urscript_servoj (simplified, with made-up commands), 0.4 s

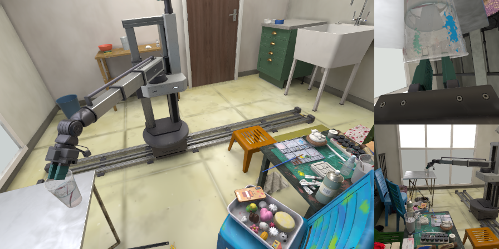R joints 32 205 197 1 -42 -2, 850 -491 298, 64 -38 -67, 50 86 -1, 19. Torso joints 390. Base. Camera 1428 -111 797, -81 18 -56, 27 96 -8
servoj([0.5531, 0.205, 0.197, 0.0212, -0.7299, -0.0372])
rq_move(203)
set_torso([0.390])
set_base([0.000, 0.000, 0.0000])

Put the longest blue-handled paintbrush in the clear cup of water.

servoj([0.5042, 0.173, 0.166, -0.0406, -0.5046, 0.0511])
rq_move(172)
